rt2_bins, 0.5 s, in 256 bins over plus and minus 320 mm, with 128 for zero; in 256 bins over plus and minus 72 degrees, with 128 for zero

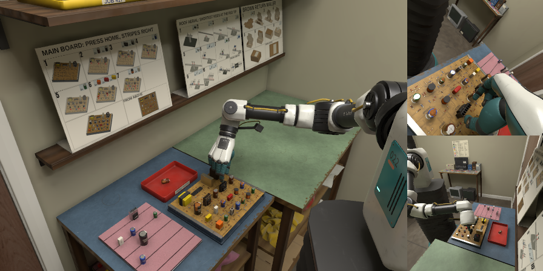R 359 -452 67, 0 1 -100, 24 97 1, 20, tips 15 22 124, 16 71 125, 7 43 72, -10 41 61, -22 40 56. Base. Camera 303 387 735, 13 -85 -52, -99 -16 1

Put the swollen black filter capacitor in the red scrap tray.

0 151 168 127 127 129 65 205 128 129 128 128 128 128 128 128 129 128 128 129 128 128 129 128 128 128
